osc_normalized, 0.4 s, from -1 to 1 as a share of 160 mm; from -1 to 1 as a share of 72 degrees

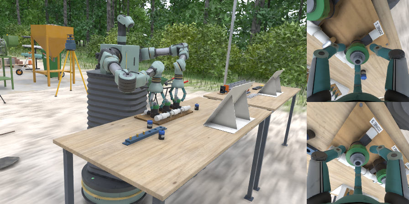R 378 -175 91, 0 0 -100, 5 100 0, 67, tips 0 -42 147, 36 21 146, -35 21 146. L 446 75 91, 0 0 -100, -93 36 0, 67, tips 0 41 146, 36 -22 147, -36 -21 146. Base. Camera 922 -1572 484, -36 90 -24, 92 38 6

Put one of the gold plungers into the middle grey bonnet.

[0.002, 0.003, 0.029, 0.000, 0.000, 0.000, 0.02, 0.000, 0.000, 0.000, 0.000, 0.000, 0.000, -0.008, 0.002, 0.006, 0.001, 0.003, 0.030, 0.000, 0.000, 0.000, 0.02, 0.000, 0.000, 0.000, 0.000, 0.000, 0.000, 0.000, 0.000, 0.000, 0.000, 0.000, 0.000]
